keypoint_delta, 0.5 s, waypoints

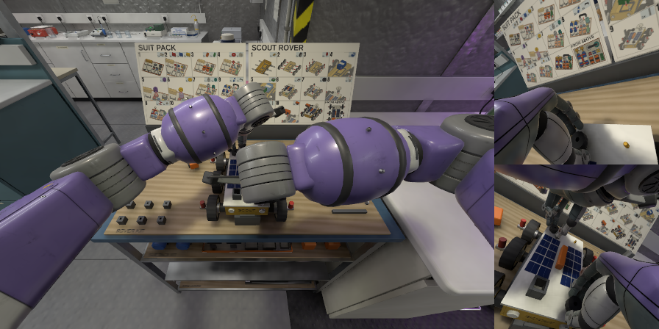R 35 365 262, 0 100 0, 26 0 97, 18, tips 14 30 124, 24 63 125, 7 63 125, -11 43 55. L -37 365 431, 0 100 -1, 57 -1 -82, 30, tips 15 -24 124, 24 -70 125, 7 -69 126, -10 -40 66. Base. Head 0 45. Camera 1322, 0 70 71, 100 0 0

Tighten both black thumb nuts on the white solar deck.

R500500502507500493494500504t500498500i500503500m500503500r500500500 L501500501481501518517501480t500494500i500510500m500509500r500500500 B500500500
